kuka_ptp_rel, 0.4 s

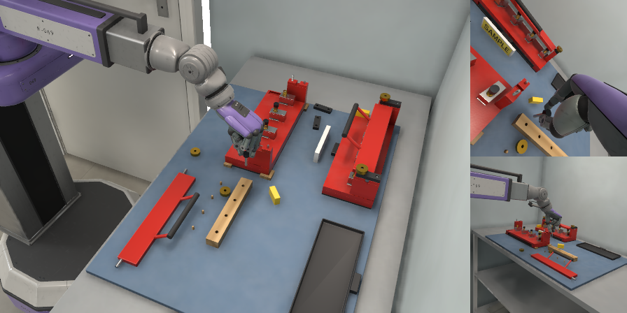R joints -4 86 75 -6 -49 -5, 716 35 131, 2 -15 -99, 99 14 0, 0, tips 15 39 122, 16 64 122, 7 32 73, -8 28 65, -17 31 56. Torso joints 668. Base. Camera 1029 -627 820, -33 64 -69, 89 46 0

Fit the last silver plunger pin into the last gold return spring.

PTP_REL {A1 -7.48, A2 5.37, A3 1.4, A4 -5.75, A5 -6.23, A6 9.50}
GRIP(0.6)
SET_thumb({thumb_x 1.2, thumb_y 0.0, thumb_z 0.6})
SET_middle({middle_x -0.1, middle_y 0.3, middle_z -1.3})
SET_ring({ring_x 0.2, ring_y 0.5, ring_z -1.7})
